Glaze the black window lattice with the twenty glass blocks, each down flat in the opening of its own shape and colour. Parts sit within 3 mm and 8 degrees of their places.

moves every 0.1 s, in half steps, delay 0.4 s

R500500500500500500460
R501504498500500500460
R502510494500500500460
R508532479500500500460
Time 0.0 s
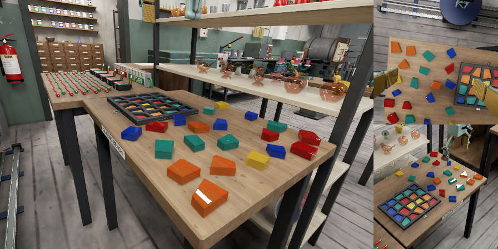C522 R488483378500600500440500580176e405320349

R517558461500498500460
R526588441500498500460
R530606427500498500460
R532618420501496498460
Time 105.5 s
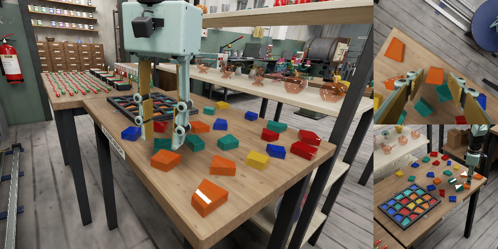C522 R489540348500600500410500544065e445347341

hold
hold
hold
R500518500
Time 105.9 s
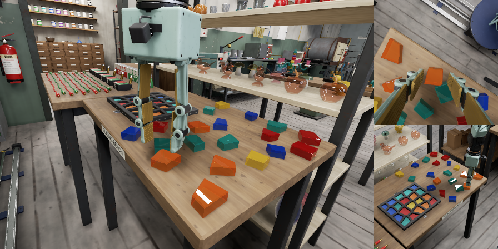C522 R489542348500600500412500547065e446348341

R500532500500502500500
R500538500
R500528500500500500495
R500520500
R500512500
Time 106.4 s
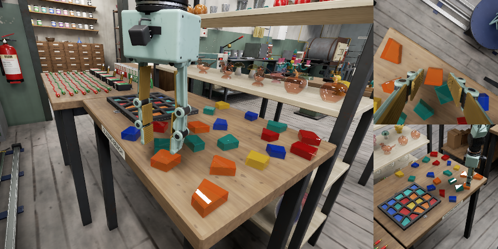C522 R488545348500600500412500547065e449351342

hold
hold
hold
R500500500500500500485
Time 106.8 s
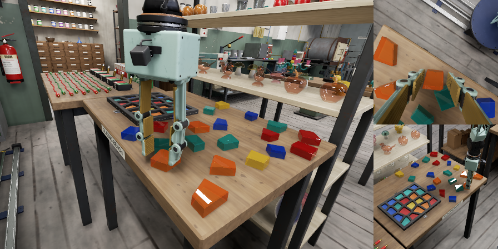C522 R489551348500600500412500547060e452354342

hold
hold
hold
R500504500
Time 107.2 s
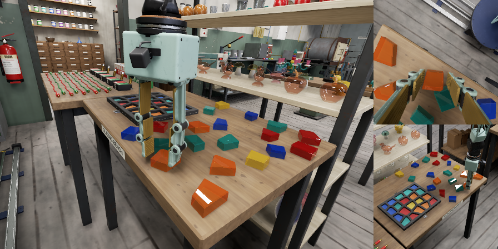C522 R488551348500600500412500547060e452354342

hold
hold
hold
R500500500
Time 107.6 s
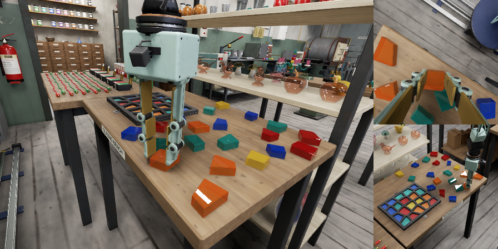C522 R489550348500600500412500547046e452354342

hold
hold
hold
R500502500500500500518
hold
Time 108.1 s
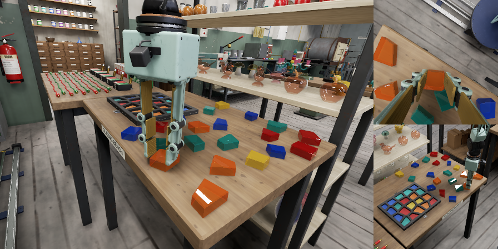C522 R489550348500600500412500547045e452354342

hold
hold
hold
hold
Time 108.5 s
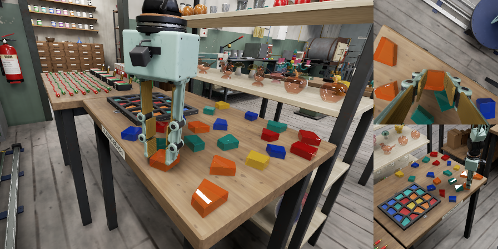C522 R489550348500600500412500547045e452354342

R500492500
R500478500
R500462500
R500450500
R500452500
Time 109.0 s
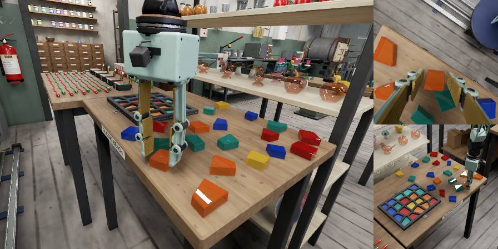C522 R488550348500600500412500547063e451354342

R500472500
hold
hold
hold
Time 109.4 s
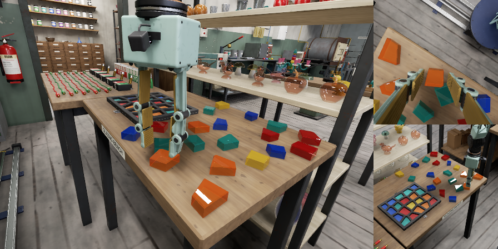C522 R489540348500600500412500547063e445346341

R500502500
R499506502
R498510501500498500500
R498512501
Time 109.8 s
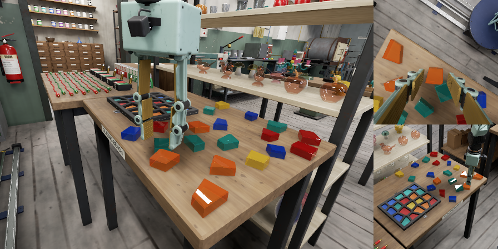C522 R488540348500600500412500547063e444346341

R498510501501498498500
R498508501
R498504499500498500500
hold
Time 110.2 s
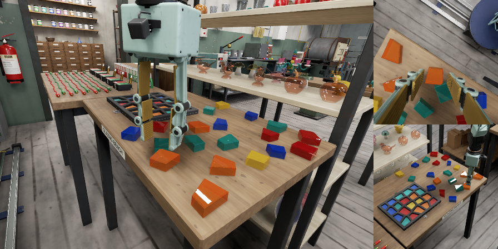C522 R488541348500600500412500547063e445347341

hold
hold
R500518500
R500534500500502500500
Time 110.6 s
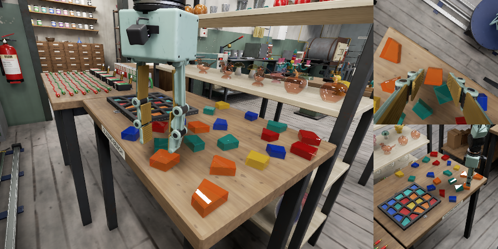C522 R488543348500600500411500545063e446348342

R502538501
R500528500500500500497
R500518500
R500512500
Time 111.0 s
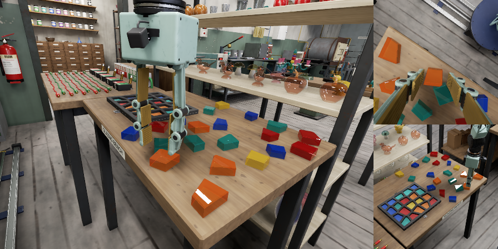C522 R488547348500600500411500546063e449351342

R500504500
hold
hold
R498500499500500500485
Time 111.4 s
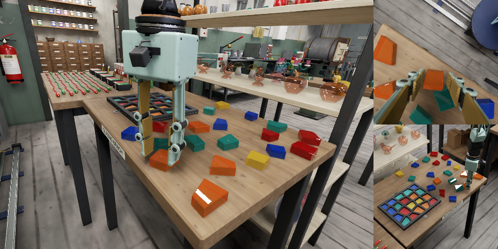C522 R488551348500600500411500546060e452354343

hold
hold
hold
hold
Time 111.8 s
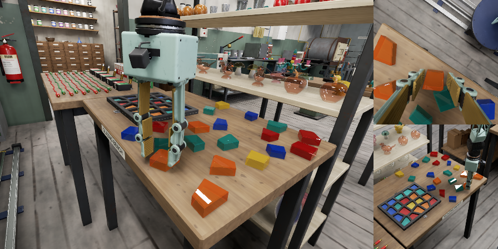C522 R488551348500600500411500546052e452354343

hold
R500500500
hold
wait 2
R500502500500500500519
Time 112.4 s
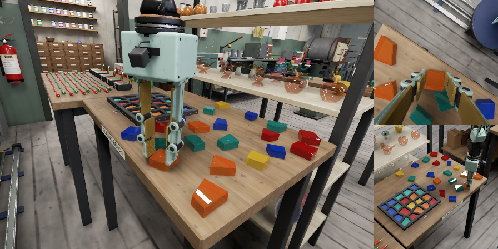C522 R488551348500600500411500546047e452354342

hold
hold
hold
hold
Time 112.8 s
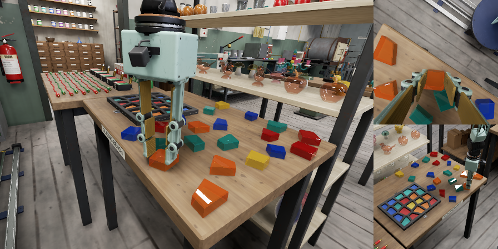C522 R488550348500600500411500546051e452354342

R500488500
R499470502
R498452501
R500448500
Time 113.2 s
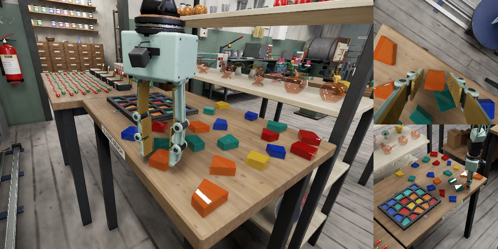C522 R488550348500600500411500546065e452354342

R501462498
R500484500
hold
hold
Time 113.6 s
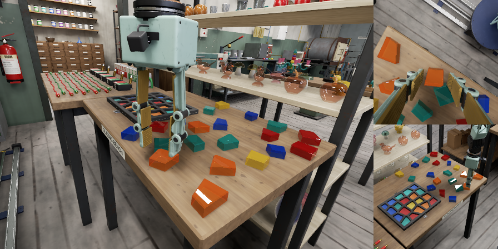C522 R488542348501600500411501546065e445347342

R500502500
R500506500
R500508500
R498510501500498500500
R498510501
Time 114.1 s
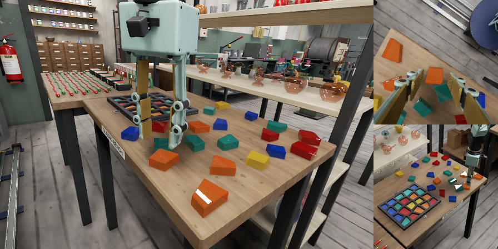C522 R488540348500600500411500546065e444346341

R498510501
R500506500
hold
hold
